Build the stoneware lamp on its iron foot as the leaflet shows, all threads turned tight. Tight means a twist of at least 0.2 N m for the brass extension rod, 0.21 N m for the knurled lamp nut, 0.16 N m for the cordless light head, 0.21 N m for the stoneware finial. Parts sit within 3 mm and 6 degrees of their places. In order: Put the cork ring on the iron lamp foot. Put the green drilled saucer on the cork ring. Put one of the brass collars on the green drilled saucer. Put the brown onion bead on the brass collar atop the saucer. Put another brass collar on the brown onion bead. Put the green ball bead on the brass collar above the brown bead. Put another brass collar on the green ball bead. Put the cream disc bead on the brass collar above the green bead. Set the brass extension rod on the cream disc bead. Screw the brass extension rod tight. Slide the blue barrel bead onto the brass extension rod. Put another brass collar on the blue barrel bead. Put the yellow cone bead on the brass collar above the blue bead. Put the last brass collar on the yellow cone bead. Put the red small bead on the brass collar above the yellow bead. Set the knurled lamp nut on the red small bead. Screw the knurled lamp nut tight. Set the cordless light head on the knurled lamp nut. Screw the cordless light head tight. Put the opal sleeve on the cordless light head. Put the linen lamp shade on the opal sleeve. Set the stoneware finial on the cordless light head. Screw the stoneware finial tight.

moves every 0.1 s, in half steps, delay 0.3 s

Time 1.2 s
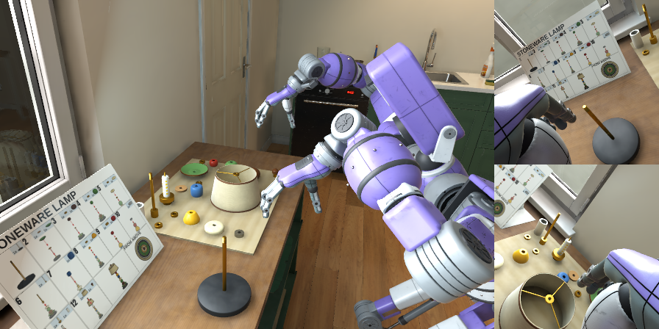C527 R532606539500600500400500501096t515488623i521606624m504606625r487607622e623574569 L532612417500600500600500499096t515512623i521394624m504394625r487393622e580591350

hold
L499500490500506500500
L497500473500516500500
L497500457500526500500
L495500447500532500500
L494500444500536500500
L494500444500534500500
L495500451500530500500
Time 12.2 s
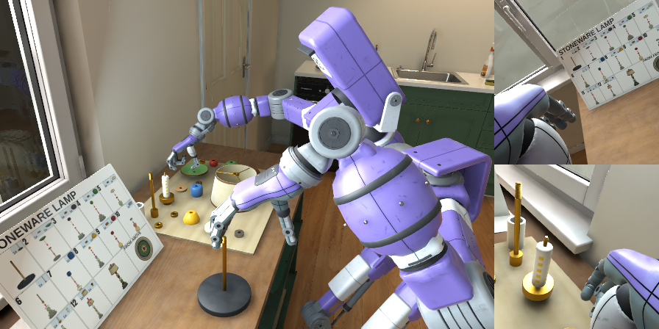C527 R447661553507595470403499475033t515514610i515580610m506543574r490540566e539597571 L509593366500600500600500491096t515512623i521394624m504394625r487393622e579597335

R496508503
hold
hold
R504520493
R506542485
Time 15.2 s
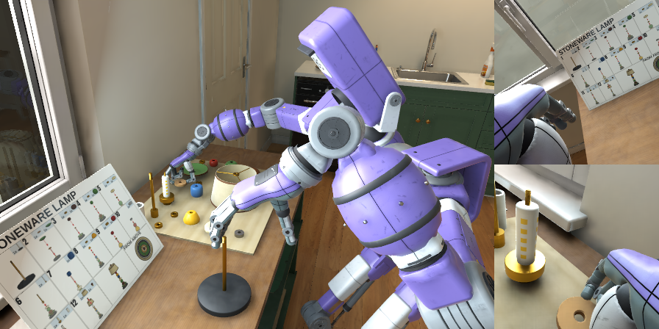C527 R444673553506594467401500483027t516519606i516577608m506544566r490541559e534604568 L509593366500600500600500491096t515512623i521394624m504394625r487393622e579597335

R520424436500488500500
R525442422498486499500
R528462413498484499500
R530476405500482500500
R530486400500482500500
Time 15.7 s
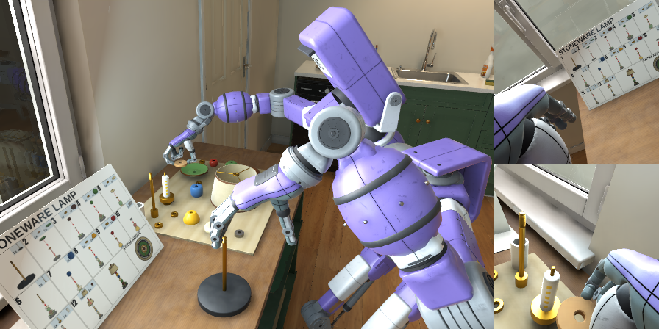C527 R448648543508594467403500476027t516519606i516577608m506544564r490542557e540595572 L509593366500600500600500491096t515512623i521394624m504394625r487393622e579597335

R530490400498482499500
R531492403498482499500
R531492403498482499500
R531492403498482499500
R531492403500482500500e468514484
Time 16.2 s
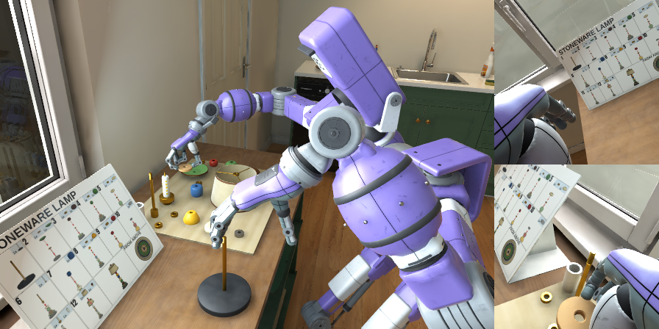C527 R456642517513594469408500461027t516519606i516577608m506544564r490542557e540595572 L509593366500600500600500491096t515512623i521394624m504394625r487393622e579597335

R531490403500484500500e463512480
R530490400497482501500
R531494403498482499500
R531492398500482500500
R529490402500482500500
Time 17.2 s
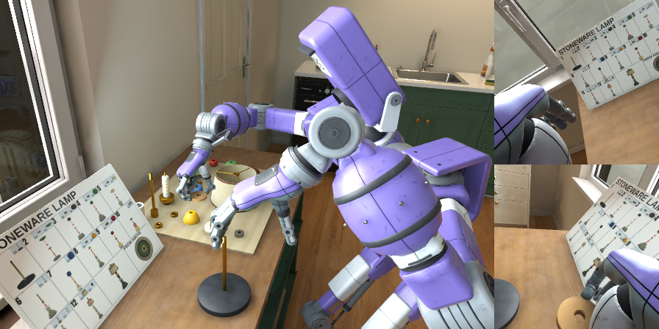C527 R474637463523594475426500433027t516519606i516577608m506544564r490542557e518605556 L509593366500600500600500491096t515512623i521394624m504394625r487393622e579596335

R531492403500484500500
R529492411500484500500
R523494430499488502500
R514496455497492501500
R505498482
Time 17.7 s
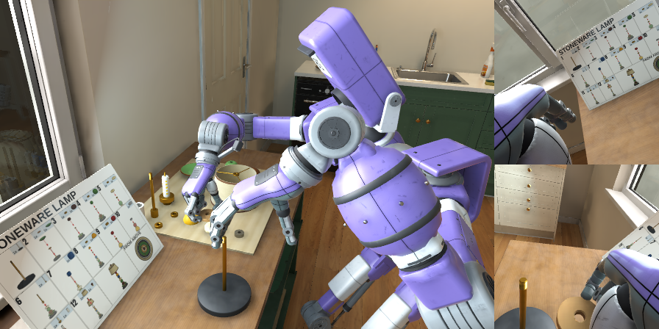C527 R484634436527594479438500422027t516519606i516577608m506544564r490542557e504608536 L509593366500600500600500491096t515512623i521394624m504394625r487393622e578597335

hold
hold
R500500500
R509500491
R527502481e495494488
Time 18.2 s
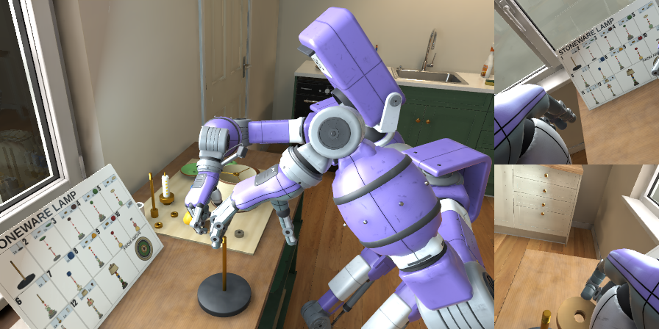C527 R487633425528594480443500418027t516519606i516577608m506544564r490542557e500609526 L509593366500600500600500491096t515512623i521394624m504394625r487393622e578597335

R534504476
R531506478
R521512487
R510516494
R503520499
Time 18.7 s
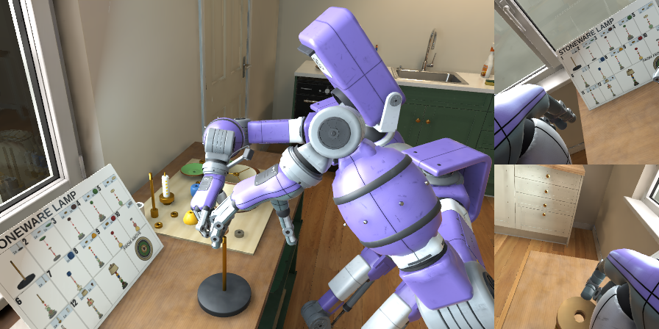C527 R492634422528594480443499418027t516519606i516577608m506544564r490542557e499609524 L509593366500600500600500491096t515512623i521394624m504394625r487393622e579597335

R500522500
R497524501497500498500
R497526501493500492500
R500540500492500489500
R500562500
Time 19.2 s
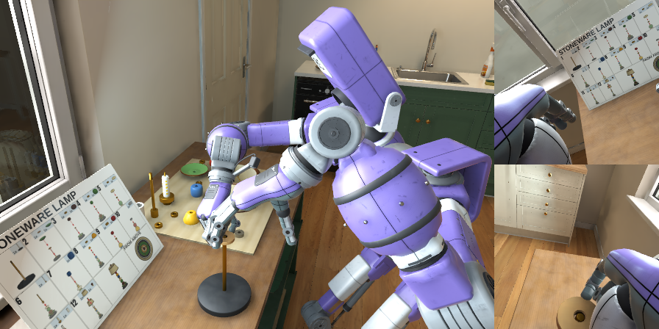C527 R494638420528594480443499418027t516519606i516577608m506544564r490542557e499611523 L509593366500600500600500491096t515512623i521394624m504394625r487393622e579597335

R499578502
R500584500
R500584500e512532502
R500584500e512530502
R500578500
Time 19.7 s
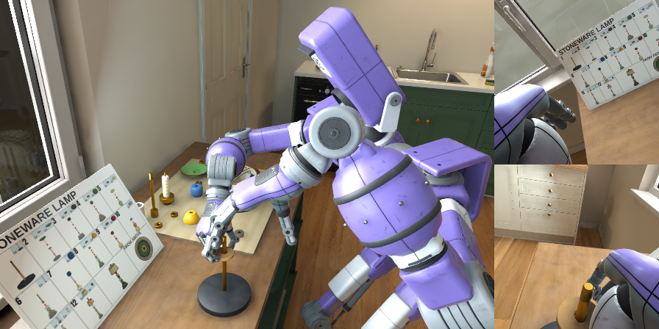C527 R494652420533591476443499418027t516519606i516577608m506544564r490542557e502620526 L509593366500600500600500491096t515512623i521394624m504394625r487393622e579597335

R500566500
R500552500
R500536500
R499520502
hold
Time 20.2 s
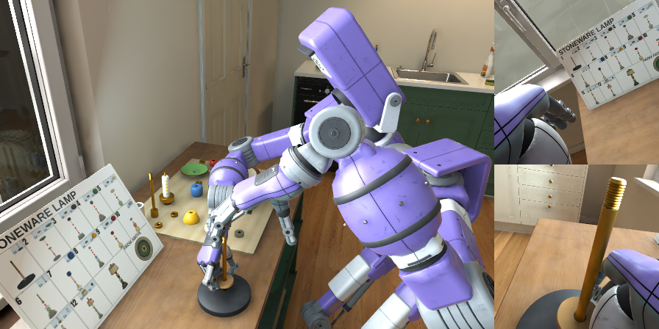C527 R494674420533591476443499418027t516519606i516577608m506544564r490542557e506628525 L509593366500600500600500491096t515512623i521394624m504394625r487393622e578597335

Rt499504500
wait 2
Rt499502500i500498500
Rt500500499i500499500
Rt499499500i500501500
Rt500498500i500502500
Rt499497501i499503502
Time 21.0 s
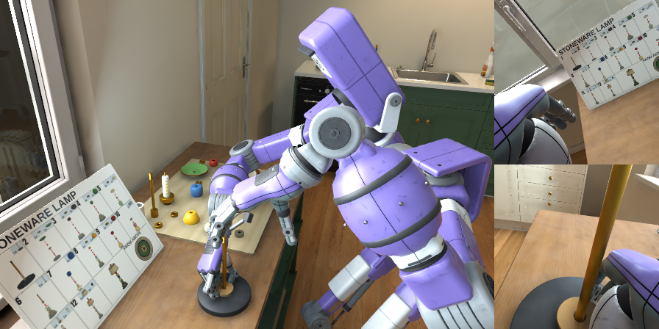C527 R494679420533591476443499418027t516518606i516577608m506544564r490542557e507631525 L509593366500600500600500491096t515512623i521394624m504394625r487393622e578597335

Rt499497503i499503504
Rt499495504i499504506
Ri499506506
Rt499495503i499507505
Ri499508503
Rt499496502i499510503
Ri499511502
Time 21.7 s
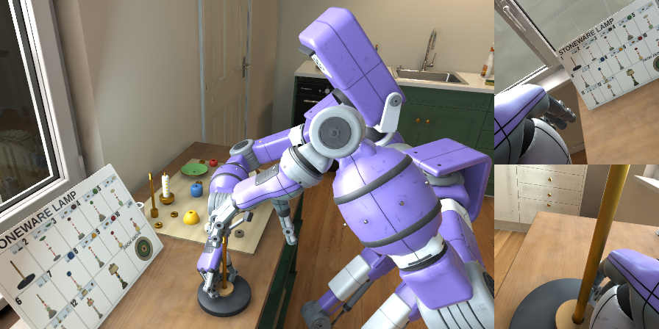C527 R494678420532591476443498418030t516515610i516577612m506544564r490542557e507630525 L509593366500600500600500491096t515512623i521394624m504394625r487393622e578597335

R496496503
R485468510i498512502
R471446527501502498500t499499499
R456440554502508501500t500501499i500496498m500499504r500499504
R457450577503516499500i501493497m500500506r500499505e512456561
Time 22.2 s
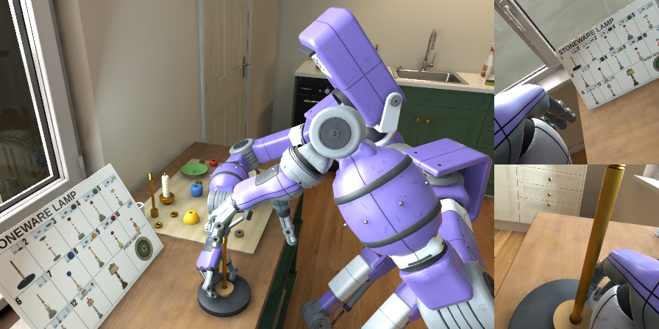C527 R493676421533592476443499418038t515512612i515586615m506544564r490542557e507630526 L509593366500600500600500491096t515512623i521394624m504394625r487393622e578597335

R470462595503526499500i501493498m500500506r500498506e527456579
R479472603504530500500m500500505r500499505
R484476608507532499500m500500504
R484476608507534499500
R484478608505534498500r500500501
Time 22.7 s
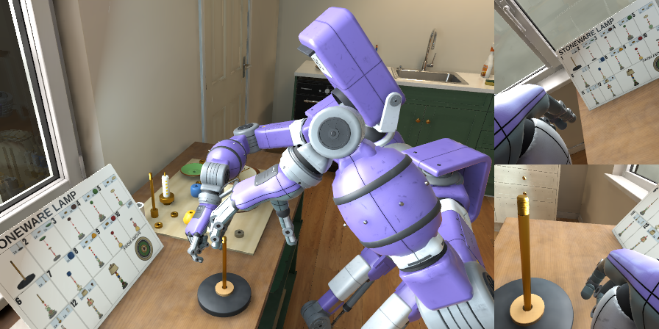C527 R483663440529592473431500428036t515512611i515582612m506543571r490540563e509620539 L509593366500600500600500491096t515512623i521394624m504394625r487393622e579597335

R484478608505534498500
R486476604507532499500
R484476603507532499500
R484476608504532500500
R483476609504534500500
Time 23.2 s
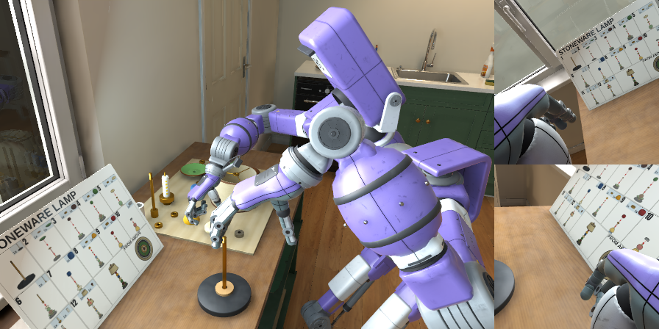C527 R478656470520594471412504453035t515512611i515581612m506544574r490540566e524608561 L509593366500600500600500491096t515512623i521394624m504394625r487393622e579597335

R483476605507534499500
R482476607507534499500
R484476608507534499500
R483476605507532499500e552472518
R483476605504532500500
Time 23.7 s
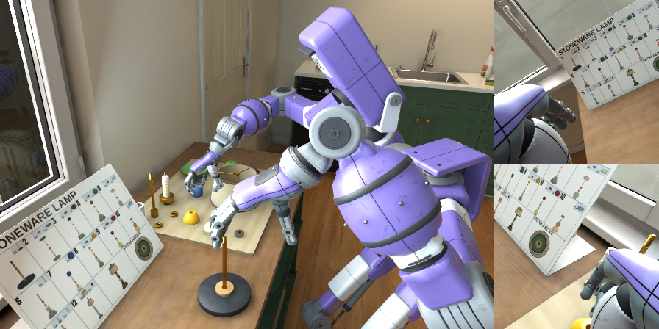C527 R473650499510595471401506484035t515512611i515581612m506544574r490540566e541595572 L509593366500600500600500491096t515512623i521394624m504394625r487393622e579597335

R483478605504534500500
R484478608507534499500
R483476605507534499500
R484476608507534499500
R483476605507534499500
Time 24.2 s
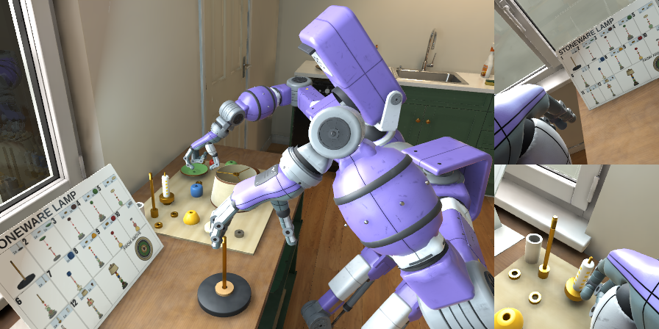C527 R468643528501596474401506516035t515512611i515581612m506544574r490540566e555586576 L509593366500600500600500491096t515512623i521394624m504394625r487393622e579596335

R483476605506532501500
R483478605506532501500
R483480605507534499500e494506499
R482484607507536499500
R483490605506534501500
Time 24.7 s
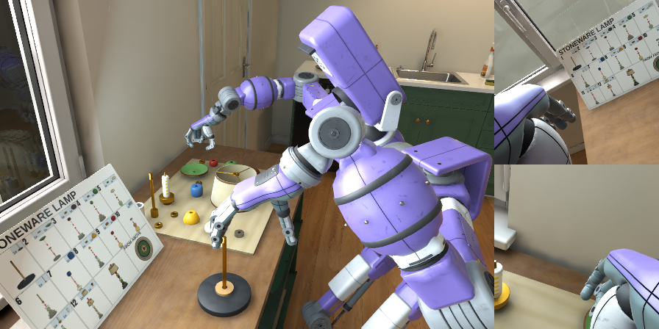C527 R463637558494598480411504546035t515512611i515581612m506544574r490540566e560582577 L509593366500600500600500491096t515512623i521394624m504394625r487393622e579596335

R483506600506532501500
R484532590506528501500
R486558566506520501500
R493578533504510500500
R497590510
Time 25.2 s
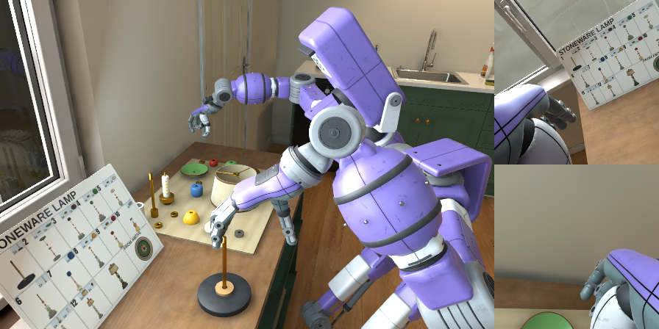C527 R458635586489599487430502572035t515512611i515581612m506544574r490540566e557583576 L509593366500600500600500491096t515512623i521394624m504394625r487393622e578597335

R500590500
R500584500
R500574500
R501552498
R500522500
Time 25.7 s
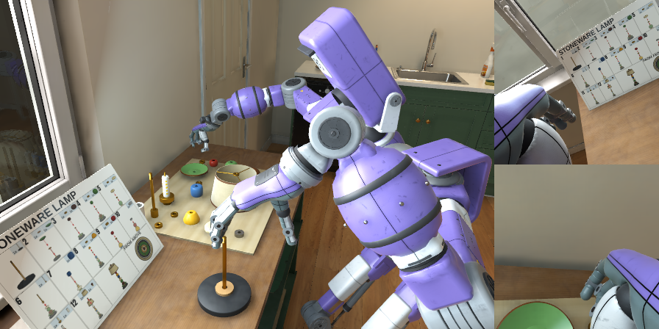C527 R456657593488599490435500576035t515512611i515581612m506544574r490540566e551587575 L509593366500600500600500491096t515512623i521394624m504394625r487393622e578597335

R500504500
hold
hold
Rt500499501i500503500m500500501
Rt501490507i500514503m499504513r500500506
Rt501474508i502531501m498527535r499509528
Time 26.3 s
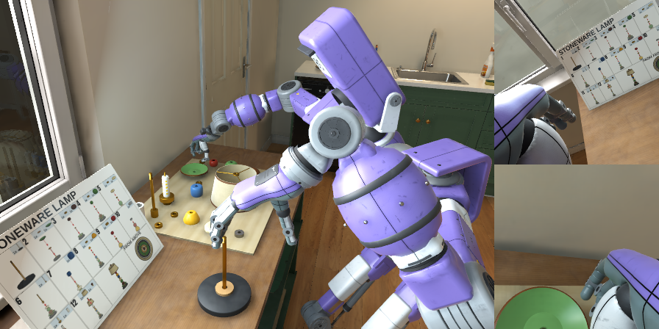C527 R457666593488599490435500576035t515512611i515581612m506544574r490540566e548590575 L509593366500600500600500491096t515512623i521394624m504394625r487393622e578597335

Rt500462500i505537496m498565537r497547547
Rt499463488i506530492m499577518r499575535
Rt498477487i504518493m500554499r499573510
Rt499489491m500524494
Rm500510496r500516493
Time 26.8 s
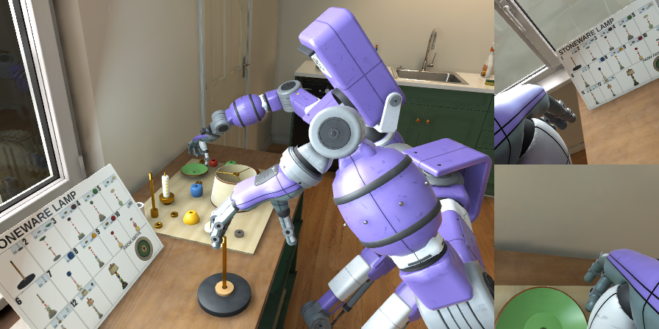C527 R456666593488599490435500576096t516479618i518617612m504588616r489566609e548590575 L509593366500600500600500491096t515512623i521394624m504394625r487393622e578597335

Rr500510494
R499506497t500504504i500495504m500497504r500499503
R495514493m500495504r500498503
R493520492t500504504i500496504m500495504r500496504
R491522491t501504503i500497503m500497502r500498502
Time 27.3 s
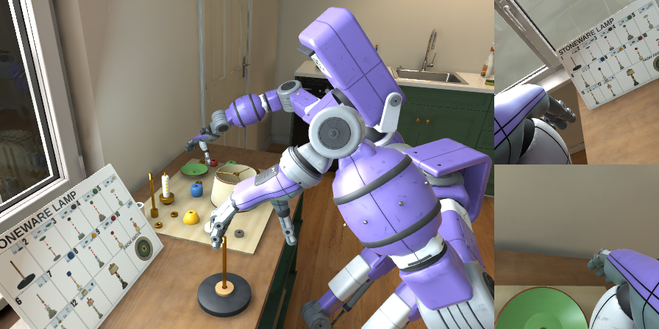C527 R456666593488599490435500576096t515464606i521629607m504630609r488628606e548590575 L509593366500600500600500491096t515512623i521394624m504394625r487393622e578597335

R492524493500502500500t501503503i500497503m500498502
R494526494t500501500i500499501m500499501
R497528496500500500500t500503502i500497501m500498501
R499530497t499500500i500499500m500499500
R500524500t500501501i500498502
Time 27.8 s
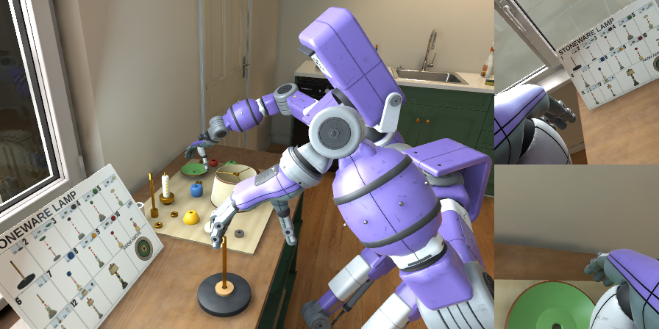C527 R455672591488599490436500577096t515471613i521623613m504623615r488623611e545593574 L509593366500600500600500491096t515512623i521394624m504394625r487393622e578597335

Rt500502501i500498502m500499501
R500502500t500499500i500501500m500501500
Rt500499500
Rt500499499
Rt500505503i500494504m500495504r499494504
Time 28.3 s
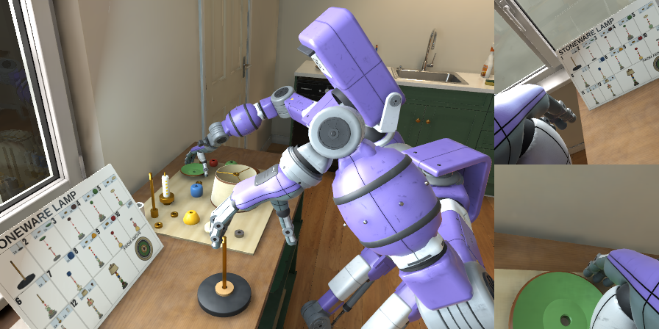C527 R454677591488599490436500577096t515472614i521621615m504622615r488623611e543595573 L509593366500600500600500491096t515512623i521394624m504394625r487393622e578597335

hold
Ri500494504m500495504r500494504
Ri500495503m500494503r500495503
Ri500495503m500494503r500495503
Rt500502501i500495503m500495503r500495503
Rt500504502i501500500m500496503r500496503
Rt500505502m500496502r500496503
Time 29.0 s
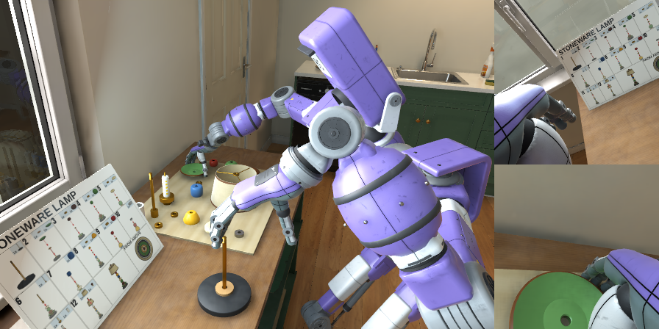C527 R454677591488599490436500577096t515477617i521614619m504616620r487616616e543595573 L509593366500600500600500491096t515512623i521394624m504394625r487393622e578597335

Rt500504502m500495502r500495502
Rt500504503m500495502r500494501
Rt500499500m500496501r500494501
Rt500504501i500497501m500500499r500499500
Rt501512503i499493503m500498500
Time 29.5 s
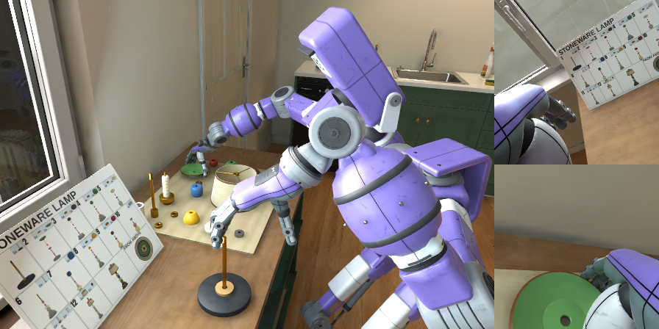C527 R454677591488599490436500577096t515481619i521614620m504608624r487608621e543595573 L509593366500600500600500491096t515512623i521394624m504394625r487393622e578597335

Rt500520505i499489504m500496501r500502500
Rt500519504i499488504m500494501
Rt500517503i500487504m500493501
Rt500515503
Ri500486505
hold
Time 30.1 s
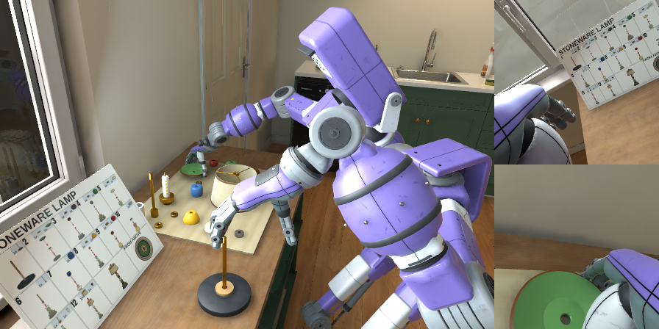C527 R454677591488599490436500577096t515485621i521614620m504608624r487606621e543595573 L509593366500600500600500491096t515512623i521394624m504394625r487393622e578597335

R500484500
R500454500
R499424493500498500500
R502404480500494500500
R505404462498488499500e538474510
R509416443497482501500
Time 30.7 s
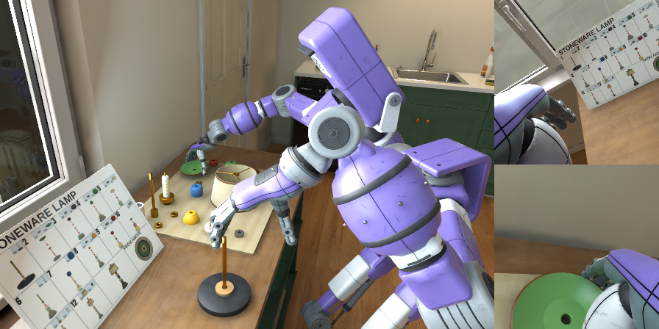C527 R454673591488599490436500577096t515486622i522615619m503607624r487606622e545594574 L509593366500600500600500491096t515512623i521394624m504394625r487393622e578597335

R511436423497476501500t499513502i498484505m501493501
R512454408498472499500
R513468399497468498500
R513478398496468500500
R515484399497468501500
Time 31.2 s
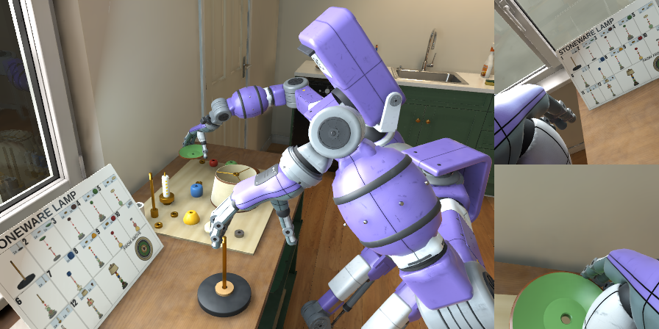C527 R456650578489599488426500568096t515487622i522615619m503607624r487606622e554586576 L509593366500600500600500491096t515512623i521394624m504394625r487393622e579597335

R514486396497466501500
R514486396496466500500
R513486398496468500500t499511502i499483506m501492502
R514486396497468498500
R514484396497468498500
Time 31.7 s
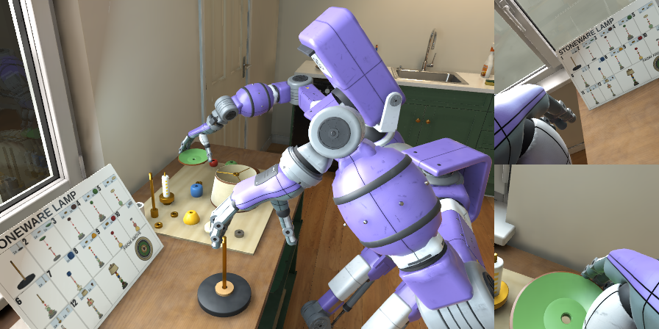C527 R461644550493598484409501542096t515487622i521615619m503607624r487606622e556584576 L509593366500600500600500491096t515512623i521394624m504394625r487393622e578597335

R514484396496468500500
R513484398497468501500
R513484398497468501500
R513486398496468500500
R514486393496466500500
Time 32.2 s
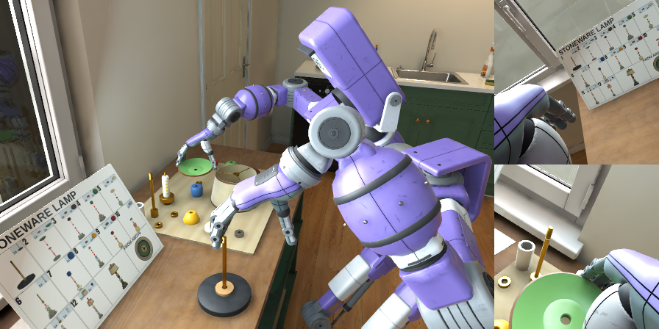C527 R465640522500598480401502513096t515486622i522614620m504606625r487606622e550588575 L509593366500600500600500491096t515512623i521394624m504394625r487393622e578597335

R513484398498468499500
R513484398498468499500e436534467
R514484396496468500500e433528456
R514484396496468500500t498512502i498484505m502494501e433526451
R513486398497468501500
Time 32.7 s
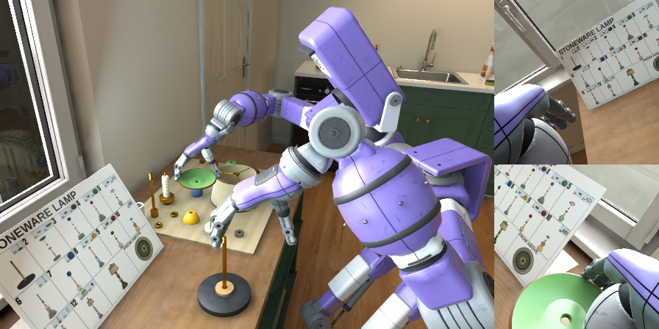C527 R469636493506598479402502482096t515486622i522614620m504606625r487606622e535597569 L509593366500600500600500491096t515512623i521394624m504394625r487393622e578597335

R513484395497468501500
R513484398497468501500
R514486396497468501500
R514486396496468500500
R514486409496472500500t500511502i498483505m501493501
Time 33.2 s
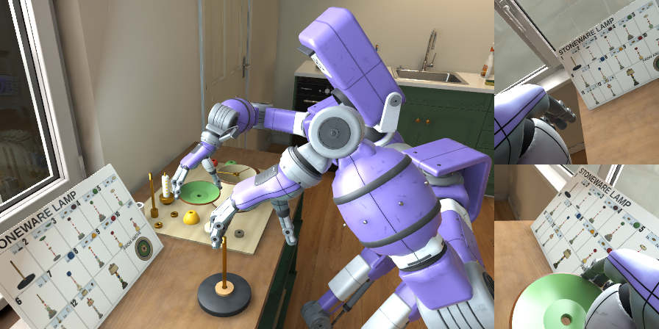C527 R473632465513597479412502453096t514486622i521614620m504607625r487606622e516605554 L509593366500600500600500491096t515512623i521394624m504394625r487393622e578597335

R510488428497478501500
R506492453499486502500
R502496480
hold
R502500501498500499500
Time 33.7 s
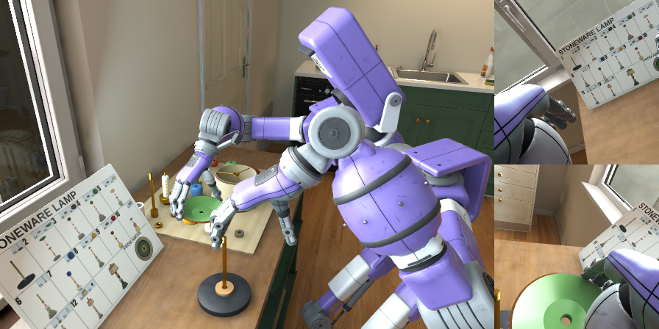C527 R478628439518597482428500431096t514486622i521614620m504606625r487606622e503609534 L509593366500600500600500491096t515512623i521394624m504394625r487393622e578597335

Re501494503
hold
hold
hold
R515500485
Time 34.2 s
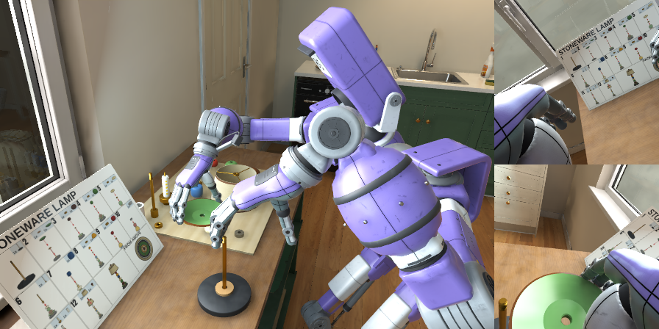C527 R478628437518597482430500429096t515486622i521614620m504606625r487606622e502608532 L509593366500600500600500491096t515512623i521394624m504394625r487393622e578597335

R532502467501500498500
R538502460499500497500
R538500460499500497500
R539500462
R539502462499500497500
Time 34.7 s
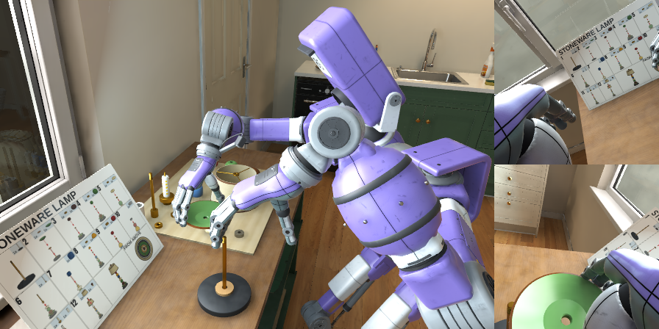C527 R481628433519596482430500429096t515486622i521614620m504606625r487606622e501609529 L509593366500600500600500491096t515512623i521394624m504394625r487393622e579597335

R527508472
R516512484
R508516493
R501518498
R500522500497500498500
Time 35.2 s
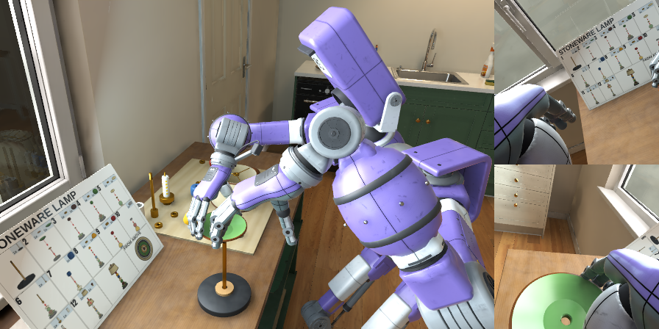C527 R491629423521596481429502429096t515486622i521614620m504606625r487606622e498610521 L509593366500600500600500491096t515512623i521394624m504394625r487393622e579597335

R499530502494500494500
R498540503491500491500t500511502i498482505m501493501e512524523
R496554503488500489500e518530529
R497568501490500490500
R500580500
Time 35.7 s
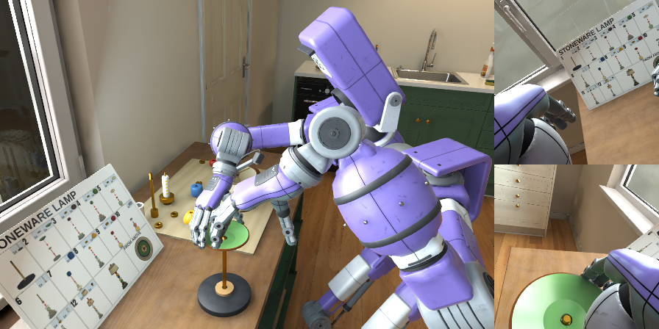C527 R492635422523595479430501429096t515486622i521614620m504606625r487606622e499614522 L509593366500600500600500491096t515512623i521394624m504394625r487393622e579597335

R500588500
R500586500
R502582501
R502574501501500503500
R500552500504500505500
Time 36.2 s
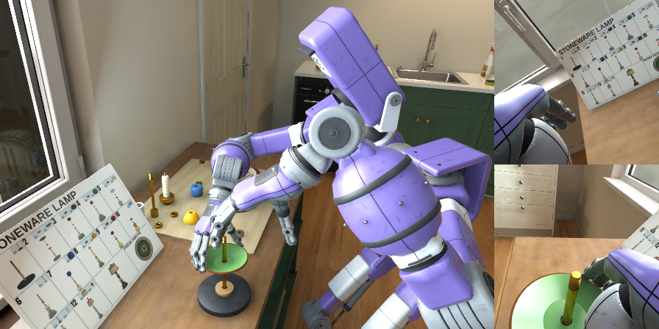C527 R492654422529592473430502429096t515485622i521613620m504606625r487606622e505624527 L509593366500600500600500491096t515512623i521394624m504394625r487393622e579597335

R500530500508500507500e499506493
R501512498e496498495
hold
hold
R500500500502500501500t499509501i499486504m501495501
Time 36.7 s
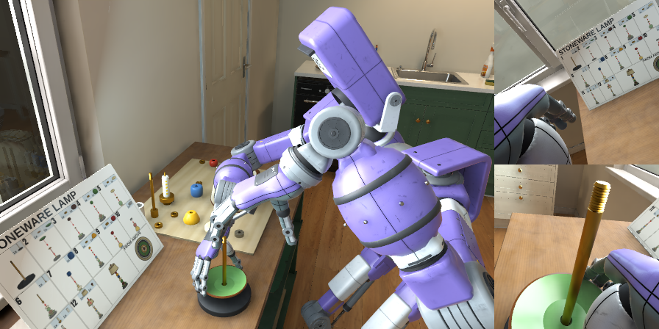C527 R492671423526593476430502429096t515485622i521613620m504606625r487606622e508631526 L509593366500600500600500491096t515512623i521394624m504394625r487393622e579597335

Rt500503501i500495502m500498501
Rt500499500i500501500m500501500
Rt500499499i500501499r500502500
Rt500500499i500502498m500502499r500503499
Rt500499499i500502498m500503499r500503499
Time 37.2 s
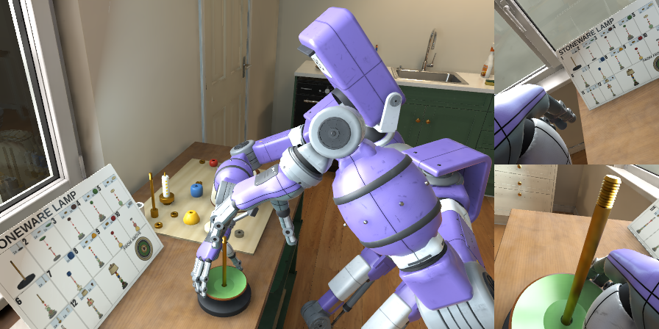C527 R492672422525594477430502429096t515484621i521614620m504606625r487606622e507631526 L509593366500600500600500491096t515512623i521394624m504394625r487393622e578597335

Rt500495497i500506496m500508496r500507496
Rt502491495i499508494m500513492r500511493
Ri499505496r500511493
Rt499496497i500501499
Ri500497502m500501499
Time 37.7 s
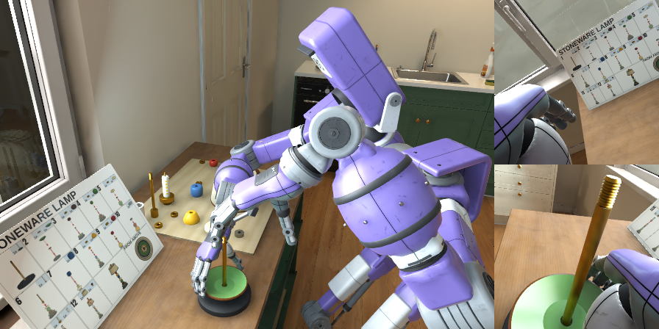C527 R492672422525594477430502429096t515481619i522618617m504610623r487610620e507631526 L509593366500600500600500491096t515512623i521394624m504394625r487393622e578597335

hold
hold
R500498500
R499496502
R494480506
R490466510
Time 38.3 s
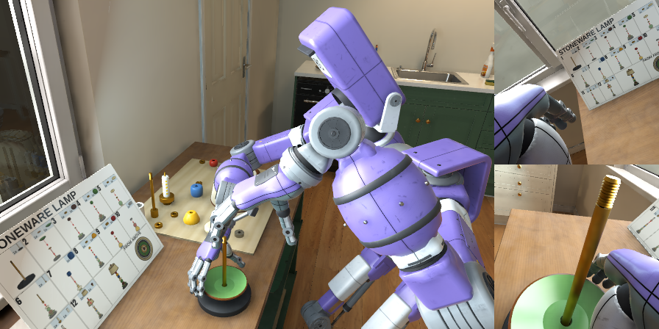C527 R492672422525594477430502429096t515474615i521620615m504620616r487621613e507631526 L509593366500600500600500491096t515512623i521394624m504394625r487393622e578597335

R480456519
R473456528
R474464527
R479476521
R487488511
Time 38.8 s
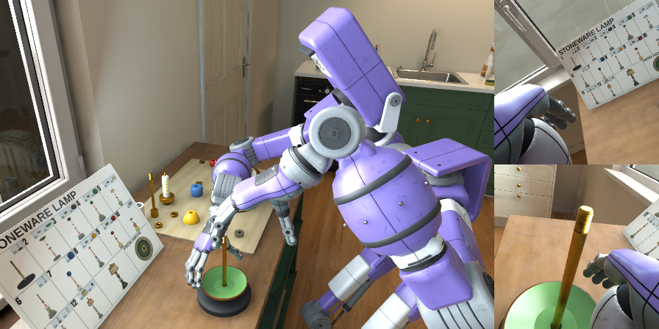C527 R490665425525594477430502429096t515474615i521619615m504620616r487621613e506627528 L509593366500600500600500491096t515512623i521394624m504394625r487393622e578597335

R495496504
hold
hold
hold
Rt500501501i499498502m500493502r500498501
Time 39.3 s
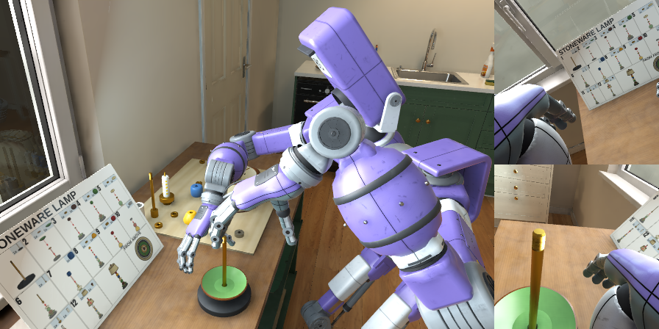C527 R485659430526594477430502429096t515474615i521619615m504620616r487621613e506624531 L509593366500600500600500491096t515512623i521394624m504394625r487393622e578597335

Rt500505504i497494505m500469502r500476505
Rt501510506i496489507m501435482r501438493
Rt501512507i496488507m502436462r502427466
Rt503509505i497492504m503461462r502450451
Rt501505503r502482463
Rt499502501
